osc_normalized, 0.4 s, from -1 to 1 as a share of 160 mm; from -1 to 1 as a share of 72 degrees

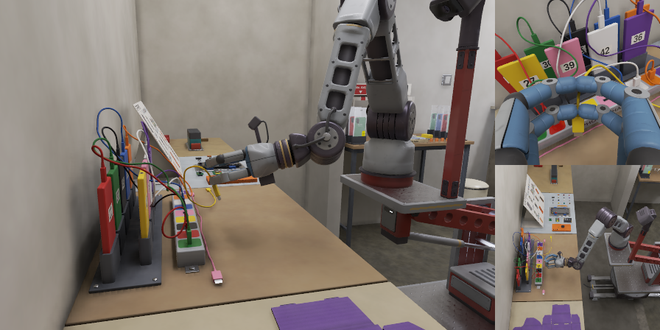R 924 261 138, 93 -27 -26, -33 -92 -22, 0, tips 18 -6 131, 18 5 132, -18 8 129, -18 -8 129. Base. Camera 1008 977 310, -23 -95 -21, -97 23 0

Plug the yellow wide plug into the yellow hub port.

[0.269, -0.118, -0.134, -0.191, -0.190, 0.204, 1.00, 0.000, 0.000, 0.000, 0.000, 0.000, 0.000, 0.000, 0.000, 0.000, 0.000, 0.000, 0.000, 0.000, 0.000, 0.000]
